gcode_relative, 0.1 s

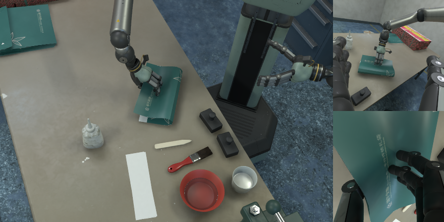R 397 -358 47, -8 50 -86, -13 85 51, 1, tips 0 -12 145, 23 21 147, 0 7 143, -23 22 147. L 398 53 422, 6 -100 -7, -96 -7 26, 126, tips 0 76 145, 23 -74 147, 0 -74 147, -23 -74 147. Camera 1350 3 1425, -53 -16 -83, -36 93 5

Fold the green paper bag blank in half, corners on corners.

T1 G91 G1 X-0.3 Y0.2 Z-0.4 A-0.1 B0.0 C0.0 S0.0
